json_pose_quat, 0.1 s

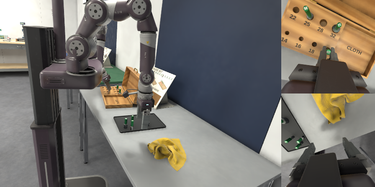R 338 -266 152, -1 0 -100, 1 -100 0, 94. L 222 434 80, 40 13 -91, 32 -95 0, 15. Base. Camera 128 -992 562, 24 91 -34, 97 -22 9
{"right": {"position": [0.338, -0.266, 0.152], "rotation": [0.001, -1.000, -0.004, 0.003], "gripper": 0.094}, "left": {"position": [0.222, 0.434, 0.080], "rotation": [0.033, -0.964, -0.156, -0.213], "gripper": 0.015}, "base": [0.000, 0.000, 0.000]}

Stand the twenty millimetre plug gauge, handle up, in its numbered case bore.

{"right": {"position": [0.338, -0.267, 0.152]}, "left": {"position": [0.222, 0.435, 0.076], "rotation": [0.034, -0.964, -0.156, -0.214], "gripper": 0.000}}
